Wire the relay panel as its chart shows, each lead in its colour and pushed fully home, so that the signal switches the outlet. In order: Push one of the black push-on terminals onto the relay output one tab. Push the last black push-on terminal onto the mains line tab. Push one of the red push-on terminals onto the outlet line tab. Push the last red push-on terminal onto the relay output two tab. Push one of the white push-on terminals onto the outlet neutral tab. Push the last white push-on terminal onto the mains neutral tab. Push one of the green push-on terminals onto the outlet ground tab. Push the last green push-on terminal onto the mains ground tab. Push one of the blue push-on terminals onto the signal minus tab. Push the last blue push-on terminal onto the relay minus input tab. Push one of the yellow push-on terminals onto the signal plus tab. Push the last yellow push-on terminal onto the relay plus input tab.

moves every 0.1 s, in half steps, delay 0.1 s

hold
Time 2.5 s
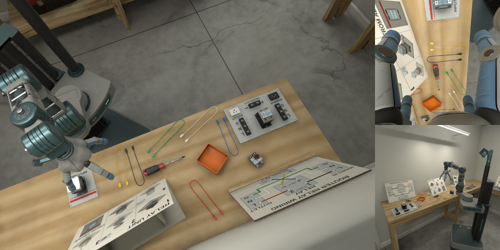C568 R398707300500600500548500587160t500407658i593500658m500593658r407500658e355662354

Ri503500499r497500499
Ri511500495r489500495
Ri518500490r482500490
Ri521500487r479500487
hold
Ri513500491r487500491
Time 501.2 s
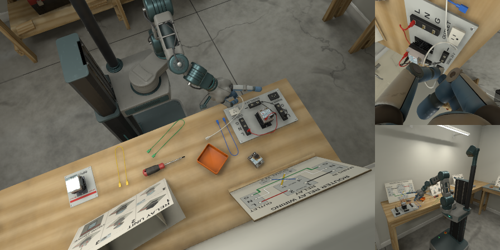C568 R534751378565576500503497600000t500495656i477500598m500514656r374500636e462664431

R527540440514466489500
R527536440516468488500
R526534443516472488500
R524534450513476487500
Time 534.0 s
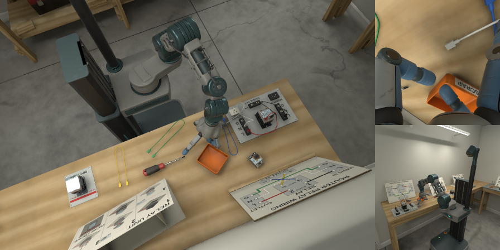C568 R500775343482597486563500423015t500483628i618500643m500517628r375500637e483676408

Ri485500509
Ri485500509
Ri485500508
Ri484500508
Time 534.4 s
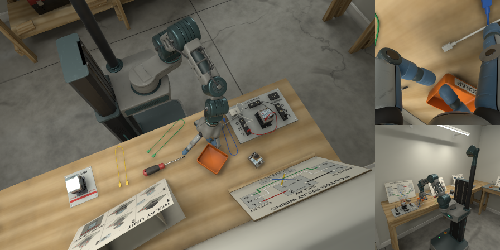C568 R500775343483597486564500423015t500483628i605500653m500517628r374500636e483676408

Ri484500507
Ri484500507
Ri484500506
Ri484500506
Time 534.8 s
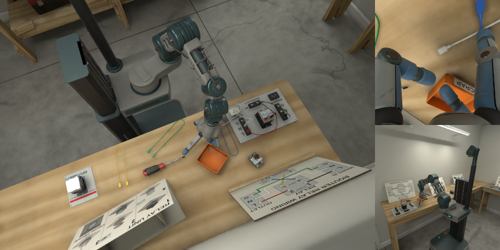C568 R500774343483598486564500423015t500483628i594500658m500517628r374500636e483676408

Ri484500506
Ri483500505
Ri483500505
Ri483500505
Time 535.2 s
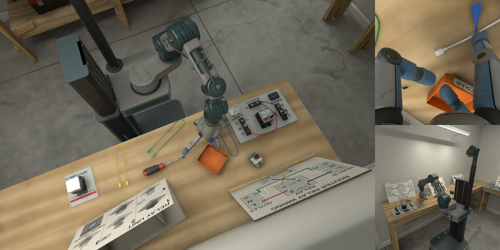C568 R500774343484598487564500423015t500483628i588500661m500517628r374500636e483676408

Ri483500504
Ri483500504
Ri483500504
Ri483500503
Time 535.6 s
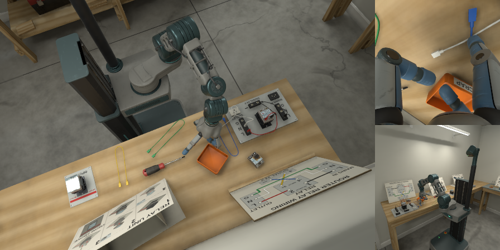C568 R500774343484598487564500423015t500483628i581500663m500517628r374500636e483676408

Ri483500503
Ri483500503
Ri483500502
Ri483500502
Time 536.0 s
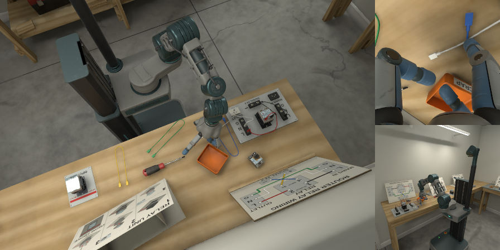C568 R500774343484598487564500423015t500483628i574500665m500517628r374500636e483676408

Ri483500502
Ri483500501
Ri483500501
Ri483500501
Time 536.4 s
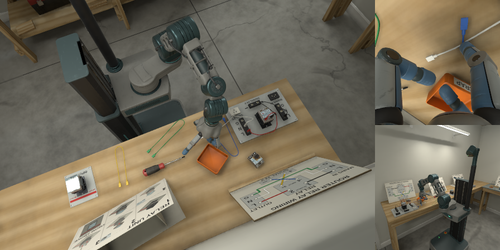C568 R500774343484598487564500423015t500483628i566500666m500517628r374500636e483676408

Ri483500500
Ri483500500
Ri483500499
Ri483500498
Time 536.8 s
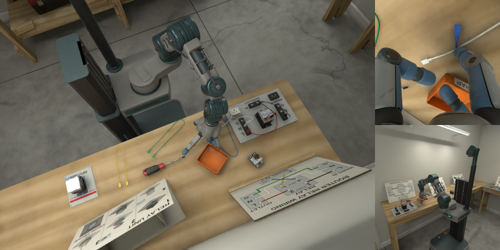C568 R500774343483598487563500423015t500483628i552500667m500517628r374500636e483676408

Ri483500498
Ri483500497
Ri484500496
Ri484500495
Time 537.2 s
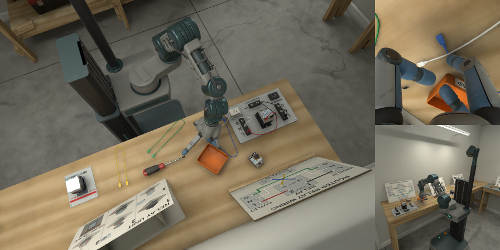C568 R500775343483597486563500423015t500483628i532500665m500517628r374500636e483676408

Ri484500494
Ri485500494
Ri495500497
Ri485500492
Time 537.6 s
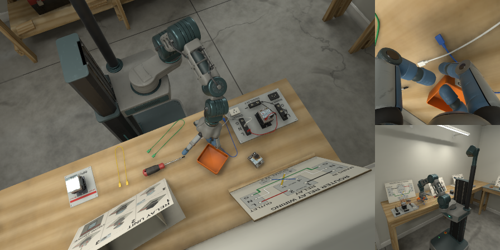C568 R500775343482597486563500423015t500483628i514500659m500517628r374500636e483676408

Ri486500492
Ri486500492
Ri487500491
Ri487500490
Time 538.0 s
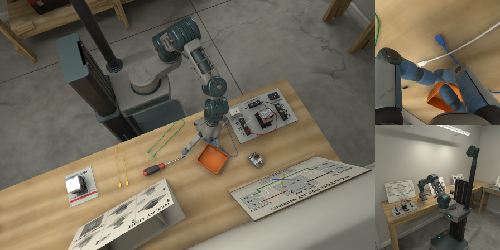C568 R500775343482597486563500423015t500483628i499500651m500517628r374500636e483676408

Ri488500490
Ri489500490
Ri492500491
Ri494500492
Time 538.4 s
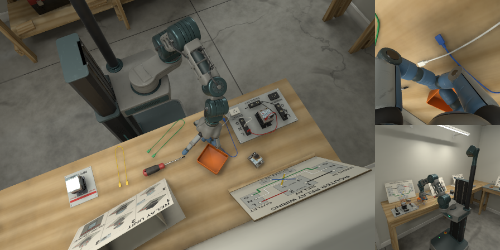C568 R500775343482597486563500423015t500483627i487500641m500517628r374500636e483676408

Ri495500493
Ri495500493
Ri496500493
Ri496500493
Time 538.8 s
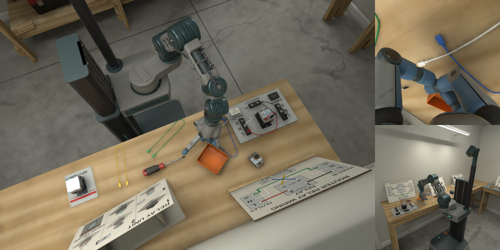C568 R500775343482597486563500423016t500483627i482500634m500518628r374500636e483676408

R497500500500504500500i497500494
R492500499500510497500i497500494
R483500498501522494500i498500494
R472498500502534493500i498500494
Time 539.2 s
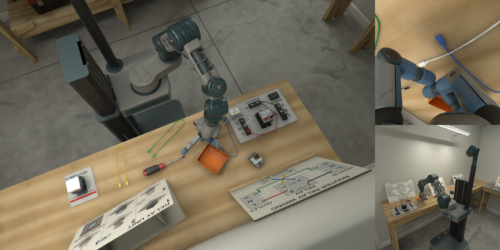C568 R499775343483598486561500421016t500483628i479500628m500518628r374500636e483676408

R463498499502546493500i498500494
R459498497503552490500i498500494
R456498496503554490500i499500494
R458498498504552492500i499500495
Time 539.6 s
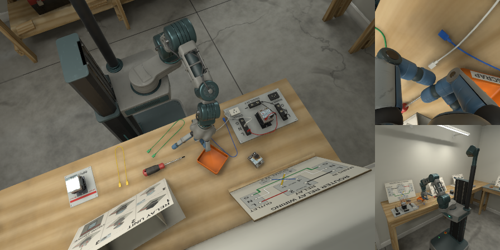C568 R492775343485599493534498406016t500483628i477500621m500518628r374500636e479675406

R466498499505542496500i499500495
R476498499503530498500i499500495
R487500500502518499500i500500495
R494500499i500500495
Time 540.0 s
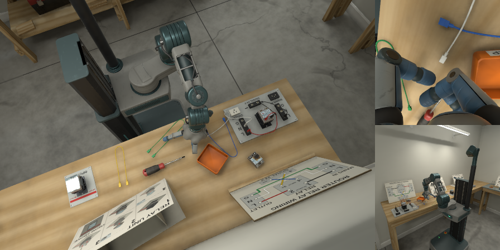C568 R485774343487599499503500400016t500483628i476500615m500518628r374500636e476674403

Ri500500495
R500500500500500500500i500500495
Ri500500495
Ri500500498
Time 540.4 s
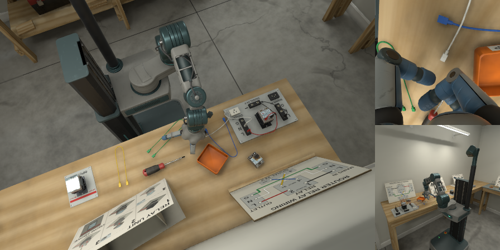C568 R484774343488599500499500400016t500483628i475500609m500518628r374500636e476674403

R504506502i500500498
R508512504i500500498
R515524506
R519534508i500500498
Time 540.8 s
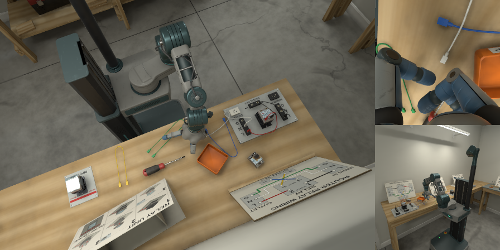C568 R485776343488599500499500400016t500483628i476500606m500518628r374500636e476675403

R519538508i500500498e509518493
R515534506i500500498e506520495
R508528504499502498500i500500498
R504522502i500500498
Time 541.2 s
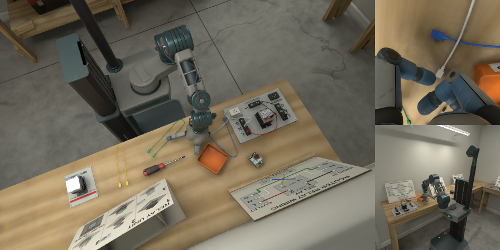C568 R489783344487599500499500400016t500483628i476500604m500518628r374500636e478678401

R501516502500500500500i500500498
R500510500
R500504500i500500498
hold
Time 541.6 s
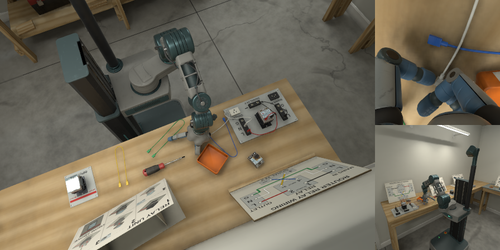C568 R489787345488599500499500400016t500483628i476500602m500518628r374500636e479680400

R500500500i500500498
hold
Ri500500498
Rt500503502m500498501
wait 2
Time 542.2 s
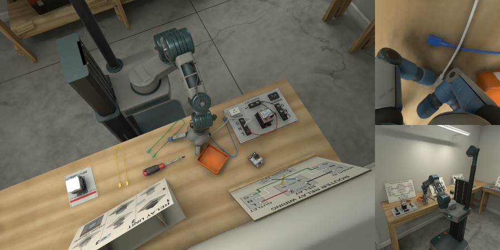C568 R489787345488599500499500400015t500483628i476500599m500517628r374500636e479680400

Rt500503502m500498501
hold
Rt500503502m500498501
Rt500503501
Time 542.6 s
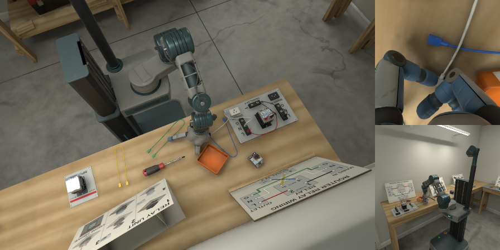C568 R489786345488599500499500400008t500488630i476500599m500515629r374500636e478680400

Rt500503501
Rt500503501m500498500
Rt500503501
Rt500503501m500498500
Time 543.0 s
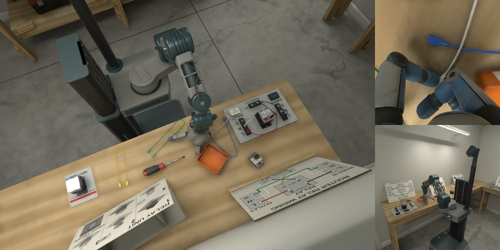C568 R489786345488599500499500400005t500491631i476500599m500515630r374500636e478679400

Rt500503501
hold
Rt500502500
Rm500497499
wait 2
R500502497
R500498497
R499490498
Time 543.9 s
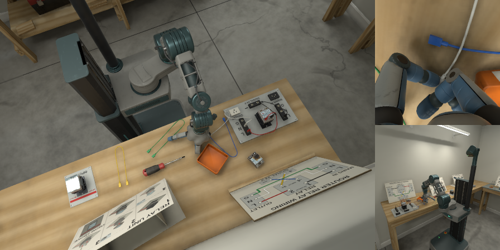C568 R489786345488599500499500400004t500492632i476500599m500515632r374500636e478679400

R500480500
R500474500
R500470500m500499500
R500470500
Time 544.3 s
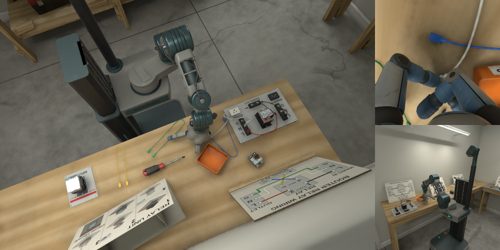C568 R489782345488599500499500400001t500493632i476500599m500513631r374500636e478678401

R500476500m500498500
R500484500
R500492500
hold
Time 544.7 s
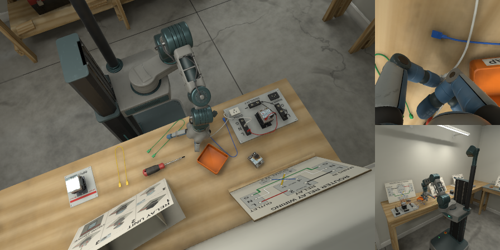C568 R489777345488599500499500400001t500493632i476500599m500513632r374500636e477676403

hold
hold
hold
hold
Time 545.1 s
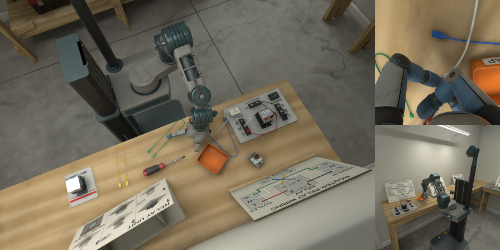C568 R489777345488599500499500400001t500493632i476500599m500513632r374500636e477676403

hold
R502486503498506497500
R503470508496512495500
R508446514493522491500
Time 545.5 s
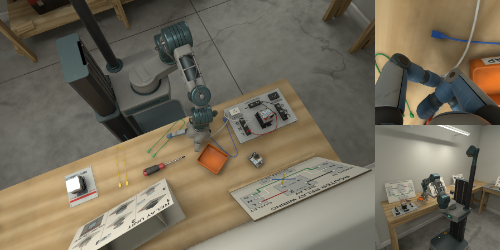C568 R489776345488599500497499400001t500493632i476500599m500513632r374500636e477675404

R513428520492532486500
R516412523490538485500
R517408522492540483500
R525410521492544483500
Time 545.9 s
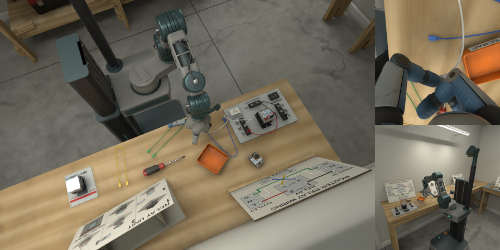C568 R492762348496600495476494403001t500493632i476500599m500513632r374500636e472669414

R529412520490550485500
R535414521490554485500
R538416519490558485500
R541418516492560483500
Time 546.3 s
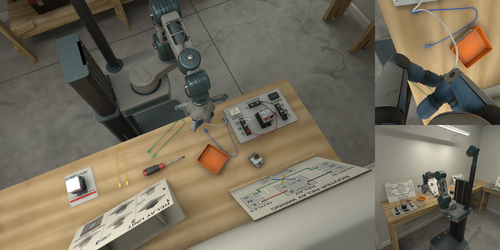C568 R498743353505599487443492418001t500493632i476500599m500513632r374500636e468664426

R542418518492562483500
R541418519492562483500
R541420519492560481500
R539424517494556479500
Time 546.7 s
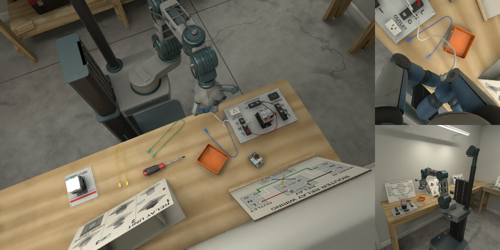C568 R507725356508597477412497452001t500493632i476500599m500513632r374500636e466663434

R537430514494552479500
R530446512495540484500
R519464508497526490500
R508482504499512496500
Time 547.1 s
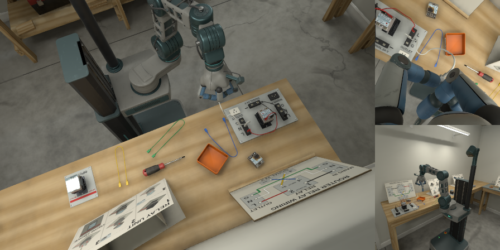C568 R514710359512594469401509487001t500493632i476500599m500513632r374500636e467662437

hold
hold
hold
R505510493
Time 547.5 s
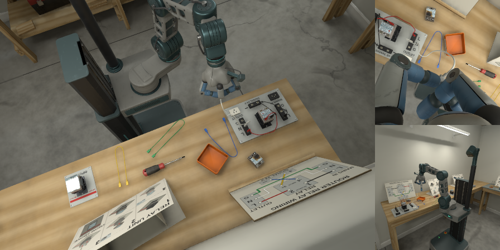C568 R516708360513594468401511492001t500493632i476500599m500513632r374500636e467662437

R512522486500498503500
R520540477501494504500
R526554469502492503500
R530562464501490502500
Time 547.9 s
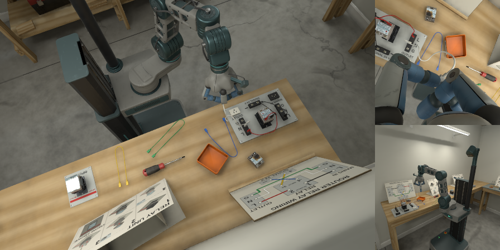C568 R519714356511594469401509490001t500493632i476500599m500513632r374500636e469663434

R531566462501490502500
R527568473502490503500
R520570487504488505500
R512572506504488505500e511514491
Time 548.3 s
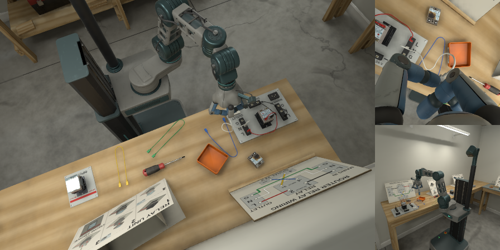C568 R524728350511595472402506483001t500493632i476500599m500513632r374500636e474665427

R505574519504488505500e502514499
R500572526504488505500
R497566525504490505500
R498550520502492503500
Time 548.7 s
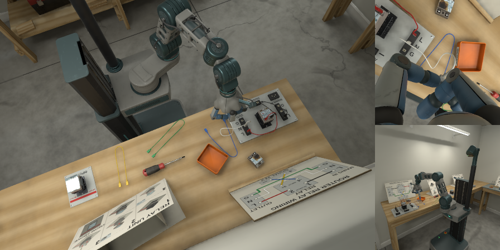C568 R525744354509597476403503475001t500493632i476500599m500513632r374500636e476667425

R500532513501494502500
R499514506
hold
R498500501
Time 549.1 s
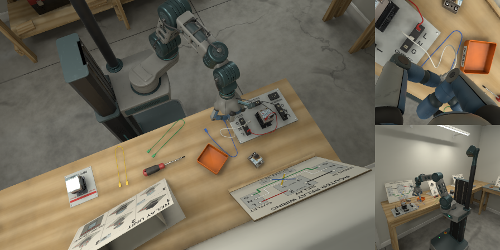C568 R525750356509597477404502472001t500493632i476500599m500513632r374500636e476668426

hold
R500500500
R501500502
R502502512
R503504526
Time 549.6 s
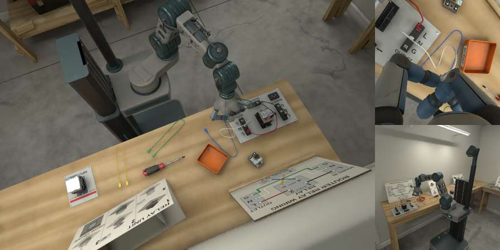C568 R525750356509597477404502472001t500493632i476500599m500513632r374500636e476668426

R506508549499500498500
R506514569496500498500
R508522581494500499500
R508528583493500498500
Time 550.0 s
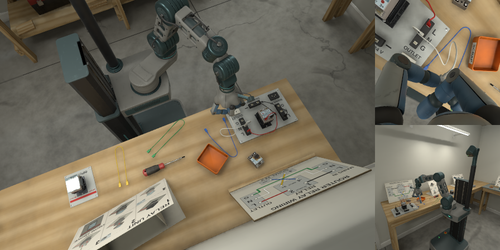C568 R526752365510597476404502472001t500493632i476500599m500513632r374500636e473667432

R509542579492502496500
R509552575491502495500
R508558571488502494500
R508560568486502496500
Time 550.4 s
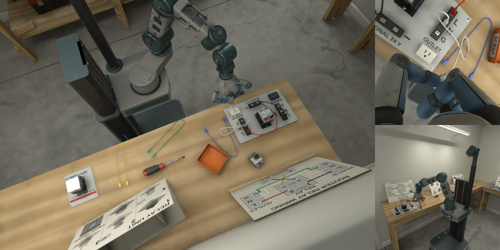C568 R528760382512595470404503472001t500493632i476500599m500513632r374500636e469666441

R507562563485500497500
R506562556485500497500
R503560549483500498500
R501558543480502498500
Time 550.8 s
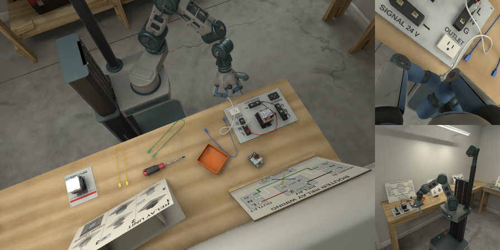C568 R530775396514590459404503473001t500493632i476500599m500513632r374500636e473670448

R499558537480502498500
R498554530483500498500e528540529
R496548524486500498500e526540526
R495542519489500499500
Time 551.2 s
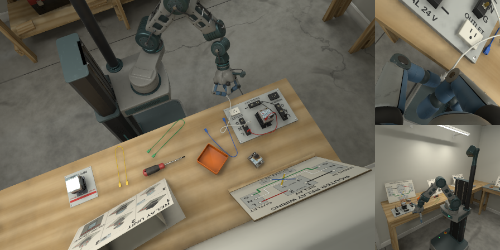C568 R529785402515585449404501474000t500493632i476500599m500513632r374500636e478676452

R497540515489500499500
R496536511490500497500
R496526511
R498516507496500498500
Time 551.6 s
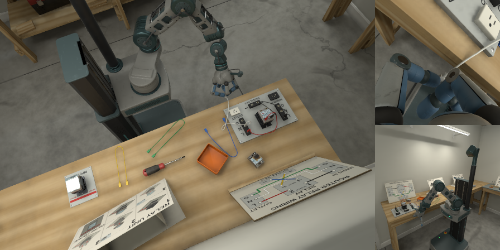C568 R529794406516580442403500474001t500493632i476500599m500513632r374500636e483683457

hold
hold
hold
hold
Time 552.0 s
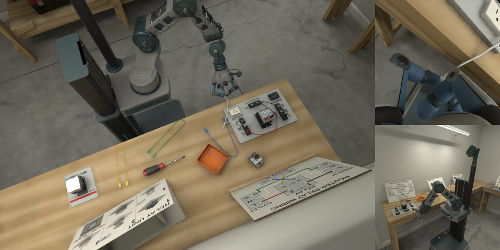C568 R528795407516579440403500474001t500493632i476500599m500513632r374500636e485684458

Rt500502502m500504503
Rt500503501
hold
Rt500499503m500498501
